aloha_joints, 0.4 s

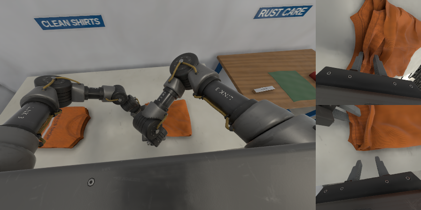R joints 80 -15 -123 119 -75 -37 48, 305 11 94, 24 10 -97, -2 -99 -10, 40. L joints 71 19 -113 91 -37 -8 -26, 461 37 34, -1 -42 -91, -2 -91 42, 30. Torso joints 854. Base. Head -5 58. Camera 119 -6 735, 53 -5 -85, -9 -100 0
[1.241, 0.325, -1.979, 1.584, -0.645, -0.146, -0.445, 0.28, 1.391, -0.262, -2.140, 2.081, -1.303, -0.644, 0.830, 0.36, 0.854, 0.000, 0.000, 0.000, -0.088, 1.013]

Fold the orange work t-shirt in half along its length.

[1.244, 0.357, -1.982, 1.602, -0.641, -0.143, -0.461, 0.28, 1.391, -0.262, -2.140, 2.081, -1.303, -0.644, 0.830, 0.36, 0.854, 0.000, 0.000, 0.000, -0.088, 1.013]
